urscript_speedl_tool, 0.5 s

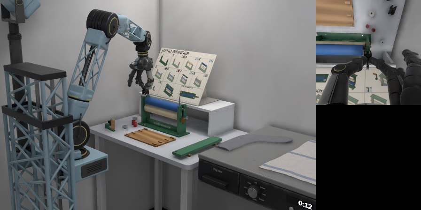R -72 529 2349, 6 99 9, -69 -2 72, 4, tips 0 -15 176, 30 101 173, 0 12 178, -30 101 173. Camera 754, 0 26 96, 100 0 0

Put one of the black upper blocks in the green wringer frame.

speedl(in_tool([0.004, 0.000, 0.045, 0.00, 0.00, 0.00]), a=5)
rq_move(255)
set_thumb([0.000, -0.003, 0.001])
set_index([0.000, 0.000, 0.000])
set_middle([0.000, 0.004, 0.001])
set_ring([0.000, 0.001, 0.000])
